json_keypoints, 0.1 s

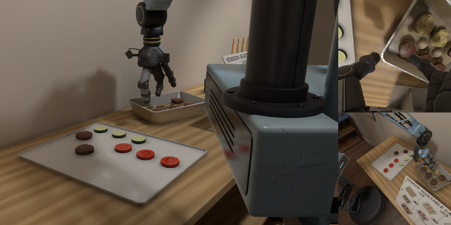R 768 341 114, 6 -2 -100, 90 -43 6, 63, tips 0 -44 176, 30 120 161, 0 42 178, -30 120 161. Camera -339 305 398, 95 -2 -31, -2 -100 2
{"arm": {"points": [761.2, 342.9, 233.6, 730.9, 358.8, 111.4, 805.4, 323.4, 116.3], "thumb": [0.0, -43.8, 175.8], "index": [30.3, 119.9, 160.7], "middle": [0.0, 42.2, 178.2], "ring": [-30.3, 119.9, 160.8]}}

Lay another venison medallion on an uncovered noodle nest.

{"arm": {"points": [716.6, 375.5, 230.4, 684.5, 392.8, 108.3, 759.8, 352.2, 112.8], "thumb": [0.0, -45.4, 175.9], "index": [30.3, 123.8, 157.2], "middle": [0.0, 43.5, 178.2], "ring": [-30.3, 123.9, 157.2]}}
